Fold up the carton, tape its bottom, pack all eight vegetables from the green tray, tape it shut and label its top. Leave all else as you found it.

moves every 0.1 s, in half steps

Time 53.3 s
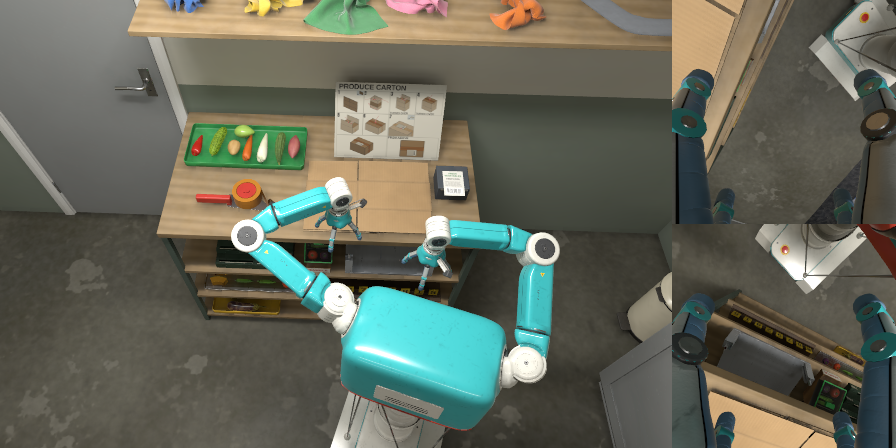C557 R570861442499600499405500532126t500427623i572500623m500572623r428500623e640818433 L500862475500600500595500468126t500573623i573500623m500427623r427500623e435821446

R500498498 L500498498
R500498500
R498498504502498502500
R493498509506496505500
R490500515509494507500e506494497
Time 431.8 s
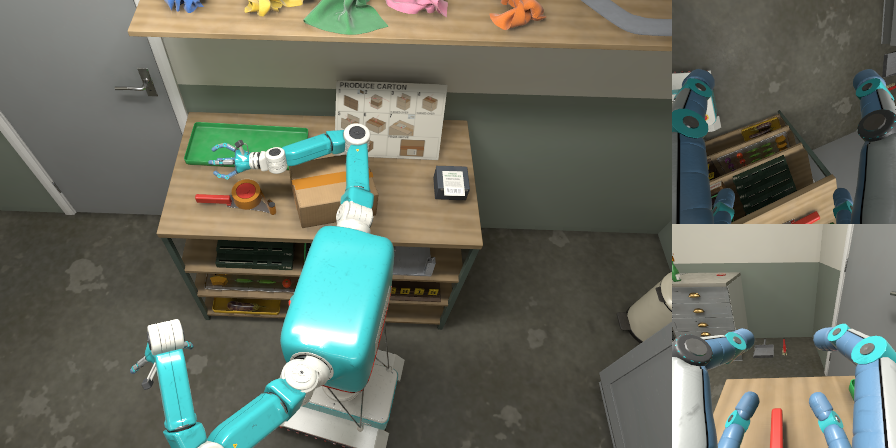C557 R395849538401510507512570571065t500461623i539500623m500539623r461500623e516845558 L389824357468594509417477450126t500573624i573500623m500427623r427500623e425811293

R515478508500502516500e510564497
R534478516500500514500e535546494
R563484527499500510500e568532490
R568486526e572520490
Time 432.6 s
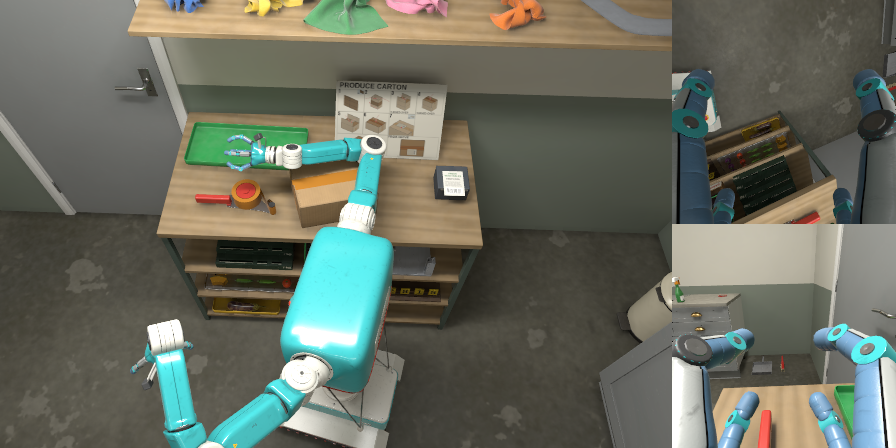C557 R407844543400501507505571570065t500461623i539500623m500539623r461500623e529856556 L389824357468595509417477450126t500573624i573500623m500427623r427500623e425812294

R502496500 B500501499
B500501495
B499501487
B499501479
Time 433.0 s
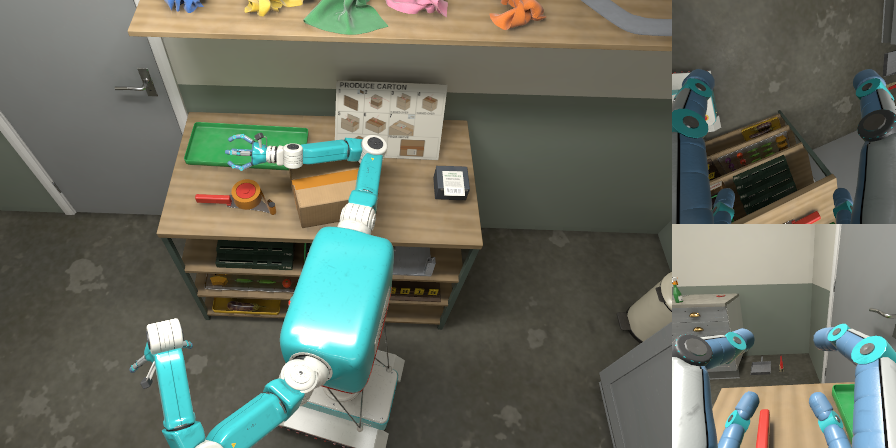C557 R409844544400501509506571570065t500461623i539500623m500539623r461500623e532856556 L388824358469595509416477451126t500573624i573500623m500427623r427500623e424812294

R508496501 L506496501 B499500473
B499499466
L500498502 B499498459
L500498502 B499498453
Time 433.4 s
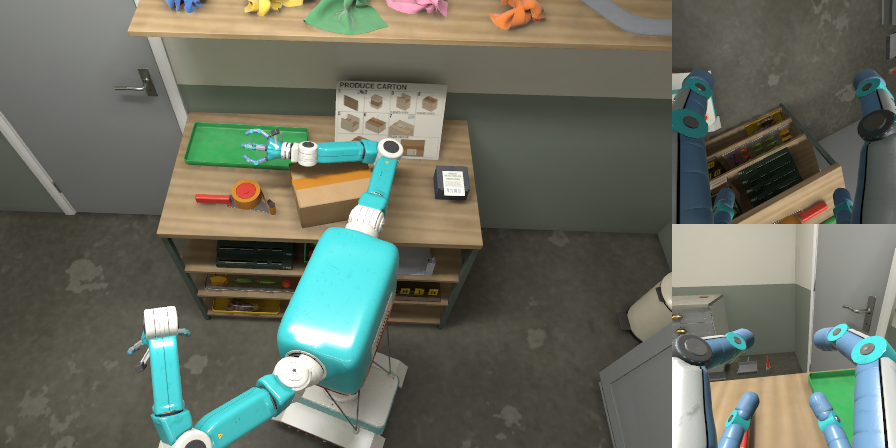C557 R423844551402500518513571569065t500461623i539500623m500539623r461500623e546856551 L385824369469594512412477459126t500573624i573500623m500427623r427500623e413812302

R502498500 B499496447
B499495442
B498494437
R500498500502502500500 L500498500 B498492431
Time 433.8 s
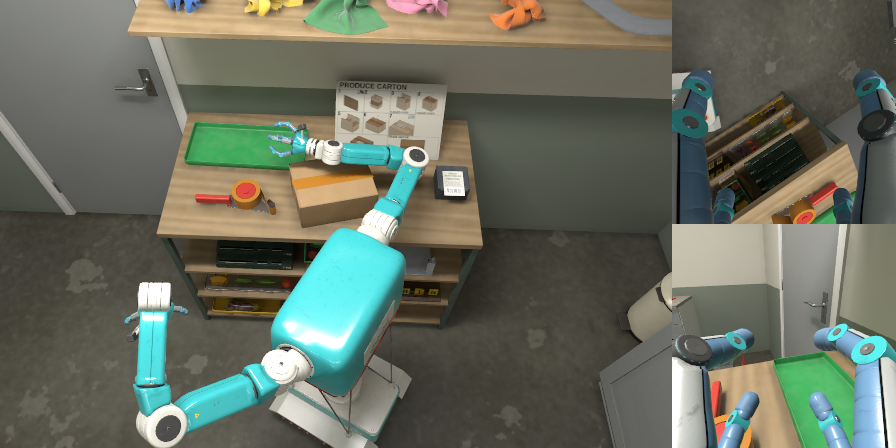C557 R447844561406501534524571566065t500461623i539500623m500539623r461500623e569856541 L379824387472594517406477474126t500573624i573500623m500427623r427500623e397812317

R502498500 B498490427
L500498502 B498489423
B498487419
R502496498 B499485415
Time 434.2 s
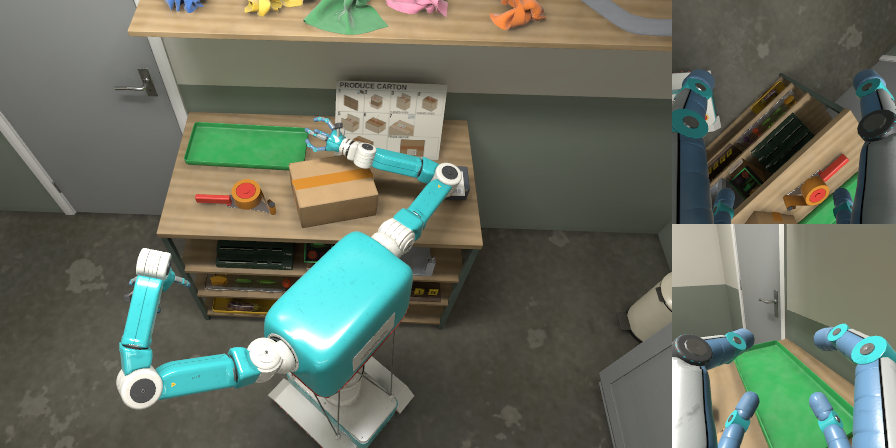C557 R481844568416500554538570560065t500461623i539500623m500539623r461500623e595856522 L378824412476594522403477494126t500573624i573500623m500427623r427500623e380812340

L502498502 B499483413
B499481414
L500498498 B499479415
B499476418
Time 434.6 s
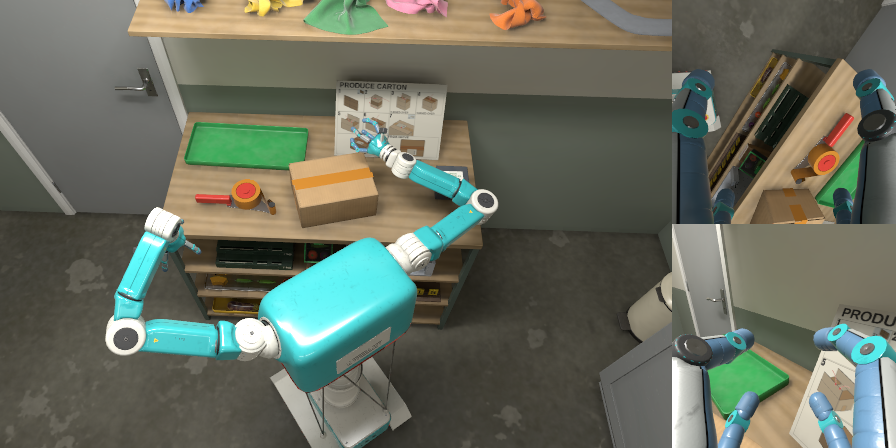C557 R522844567432500573552570548065t500461623i539500623m500539623r461500623e621856494 L382824444483594528405477520126t500573624i573500623m500427623r427500623e365812373

B498474420
B498472422
B498470426
B497467427
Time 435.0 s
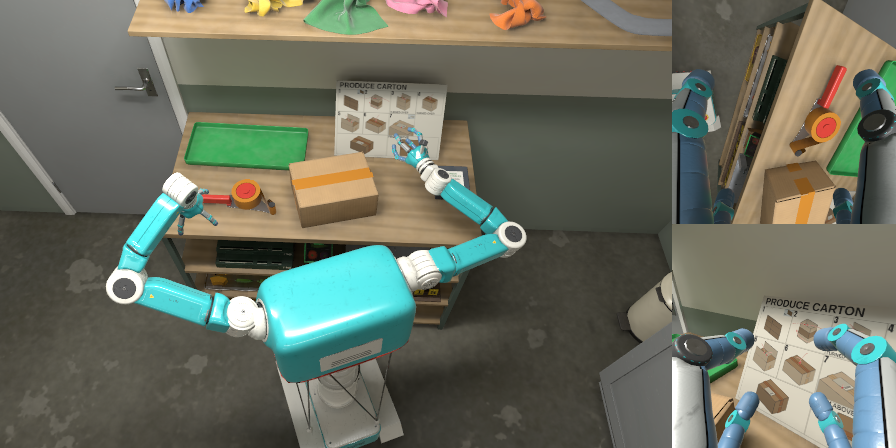C557 R559844557452500588562570534065t500461623i539500623m500539623r461500623e637856462 L393824472490594531412477542126t500573624i573500623m500427623r427500623e359812408

B497465431
B497463432
B497461439
R500498502 B496459445
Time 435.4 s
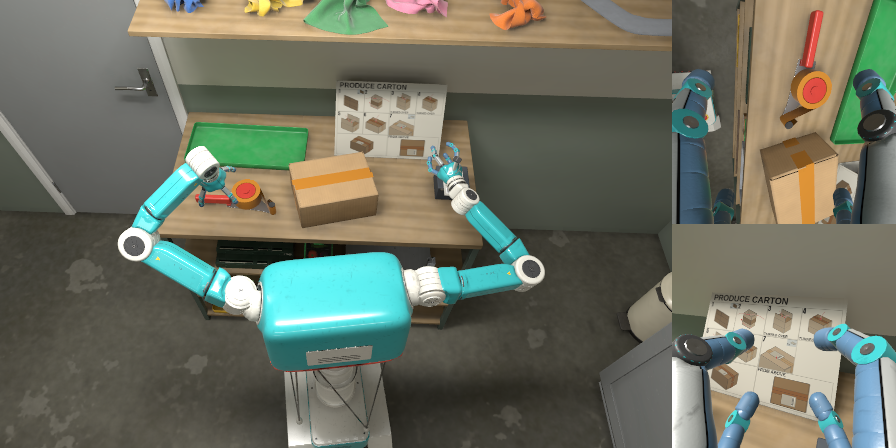C557 R589844542472500596568570520065t500461623i539500623m500539623r461500623e644856432 L408824495497594533424477560126t500573624i573500623m500427623r427500623e361812439

B496457450
B496455454
B496453458
B496451467
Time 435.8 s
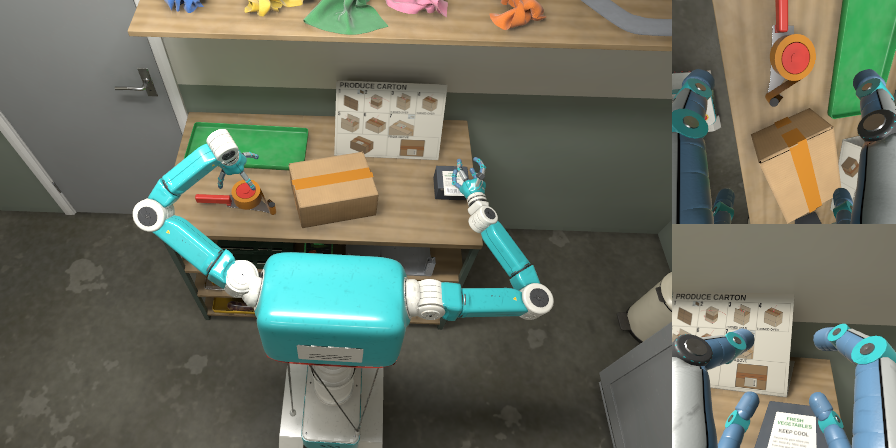C557 R608844528488500599570570509065t500461623i539500623m500539623r461500623e645856410 L422824509502594533434477571126t500573624i573500623m500427623r427500623e367812461

B496450471
L499496494 B496450468
B497449468
B498448471
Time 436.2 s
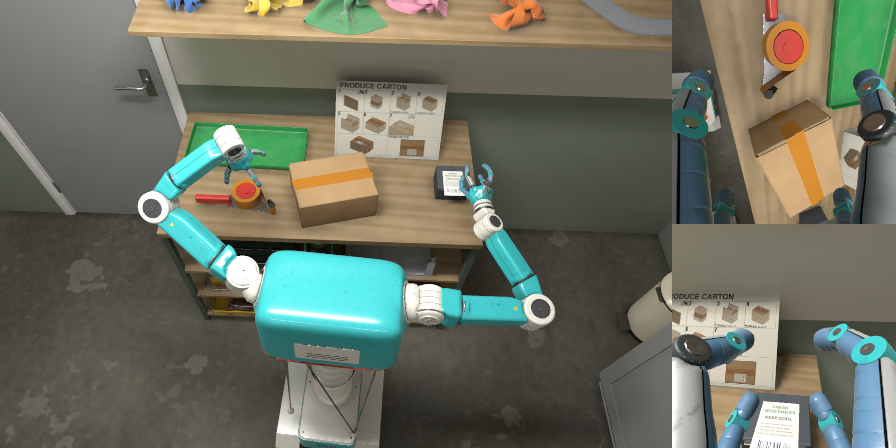C557 R614844521493500600571570505065t500461623i539500623m500539623r461500623e644856402 L427824512504594533438477575126t500573624i573500623m500427623r427500623e369811467

hold
R498498502
R498496498
L498496496
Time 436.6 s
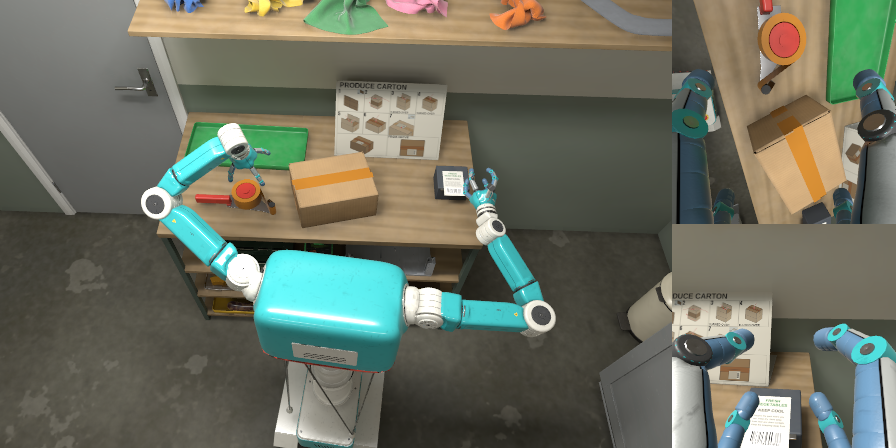C557 R615844518495500600571570503065t500461623i539500623m500539623r461500623e644856398 L429824513504594532440477576126t500573624i573500623m500427623r427500623e370811469

hold
hold
hold
hold
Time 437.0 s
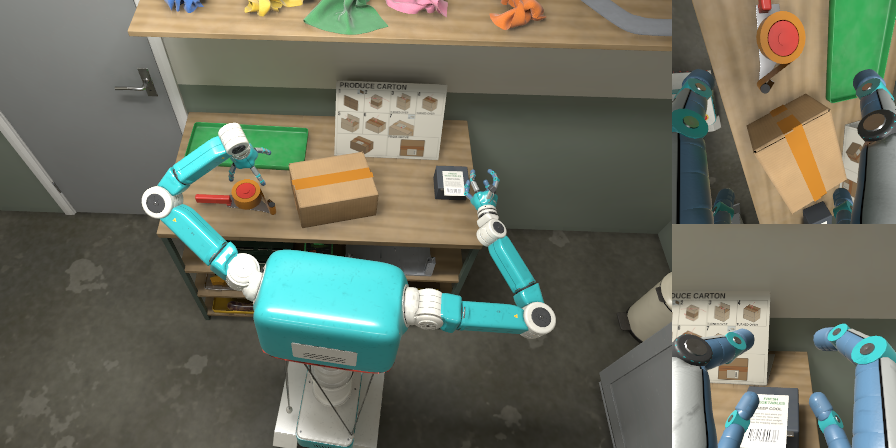C557 R617844516496500600571570502065t500461623i539500623m500539623r461500623e643856396 L430824513505594532440477577126t500573624i573500623m500427623r427500623e371812470

R498496498500498500500
hold
R500498498500500500500t500501500i498500500m500499500r502500500 B500500500
R496532502500502500500t500505500i495500500m500490500r505500500e493552507
